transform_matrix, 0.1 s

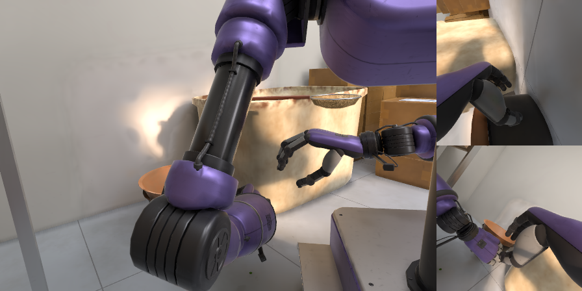R 487 289 323, 12 66 -74, 16 73 67, 61, tips 26 38 217, 37 125 219, 7 125 219, -22 126 213, -48 129 191. L 543 535 108, 46 76 -46, -86 51 0, 105, tips 26 -16 218, 37 -147 220, 7 -148 219, -22 -148 213, -48 -152 191. Camera -485 336 683, 94 21 -25, 20 -98 -6
right matrix: -0.980 0.157 0.124 0.487 0.199 0.728 0.656 0.289 0.013 0.668 -0.744 0.323; gripper: 0.061; thumb: 0.026 0.038 0.217; index: 0.037 0.125 0.219; middle: 0.007 0.125 0.219; ring: -0.022 0.126 0.213; little: -0.048 0.129 0.191
left matrix: -0.232 -0.858 0.458 0.543 -0.394 0.514 0.762 0.535 -0.889 -0.004 -0.457 0.108; gripper: 0.105; thumb: 0.026 -0.016 0.218; index: 0.037 -0.147 0.220; middle: 0.007 -0.148 0.219; ring: -0.022 -0.148 0.213; little: -0.048 -0.152 0.191

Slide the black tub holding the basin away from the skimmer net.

left matrix: -0.232 -0.858 0.458 0.544 -0.394 0.514 0.762 0.536 -0.889 -0.004 -0.457 0.108; ring: -0.022 -0.149 0.213
